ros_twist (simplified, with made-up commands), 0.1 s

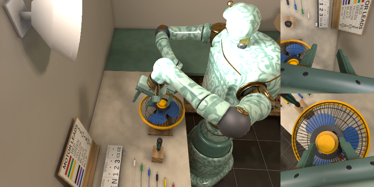R 385 7 1033, 25 30 -92, 74 -67 -2, 60. L 514 176 1244, 42 -4 -91, 86 -30 41, 50. Base. Camera 552 761 1964, -4 -66 -75, -100 8 -2

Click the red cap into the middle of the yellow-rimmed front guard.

right_twist: {linear: {x: -0.089, y: -0.058, z: 0.081}, angular: {x: 0.11, y: 0.06, z: 0.17}}
right_gripper: {position: 0.060}
left_twist: {linear: {x: 0.000, y: 0.000, z: 0.000}, angular: {x: 0.00, y: 0.00, z: 0.00}}
left_gripper: {position: 0.050}
cmd_vel: {linear: {x: 0.000, y: 0.000}, angular: {z: 0.00}}
